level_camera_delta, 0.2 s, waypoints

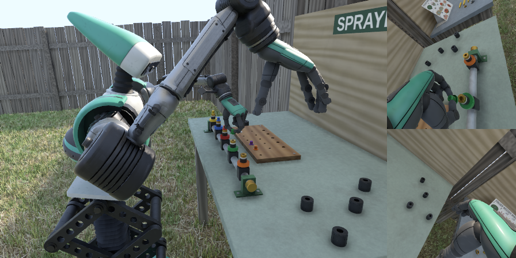R 179 130 516, 1 100 0, 99 -1 11, 96, tips 15 -12 123, 21 106 124, 4 106 125, -13 107 122, -28 104 102. L 142 340 980, 0 100 0, -64 0 77, 2, tips 18 -34 106, 18 -57 108, 7 -45 63, -10 -42 56, -22 -42 51. Base. Camera 485, -1 31 95, 100 5 0

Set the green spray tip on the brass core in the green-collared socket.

R500499500t500500500i500500500 L497500491499500500498t500495498i501506496m500500500r500500500l500500500 B500500500
